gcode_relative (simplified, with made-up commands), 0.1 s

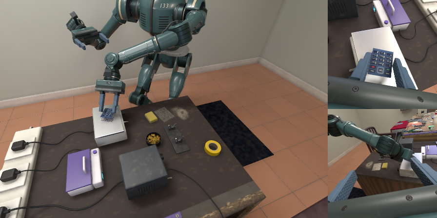R 451 -145 265, 34 92 -17, 94 -35 0, 110. L 672 62 102, 70 23 -67, 29 -96 -2, 45. Camera 1046 478 574, -68 -30 -67, -42 91 2

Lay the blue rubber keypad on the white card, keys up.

T2 G91 G1 X5.5 Y2.3 Z-5.5 A-0.4 B0.0 C0.4 S41.1
